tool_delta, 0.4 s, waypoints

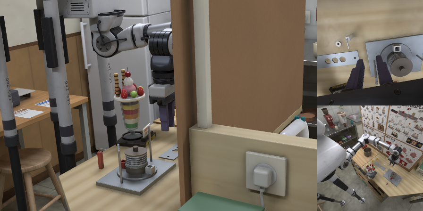R 0 420 1187, 0 100 0, -43 0 -90, 25. Base. Camera 551, -2 29 96, 100 6 0

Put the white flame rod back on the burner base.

R541452515500500508500 B500500500
